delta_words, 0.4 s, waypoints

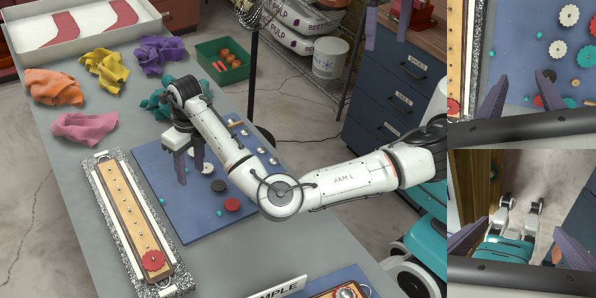R 470 643 1083, 6 95 -31, 83 12 54, 128. L -81 816 730, 0 100 -1, 64 1 76, 53. Base. Camera 923, 0 71 71, 100 0 0

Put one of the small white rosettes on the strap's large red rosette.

R right 0 tipaway 0 L right 30 down 27 away 78 cw 6
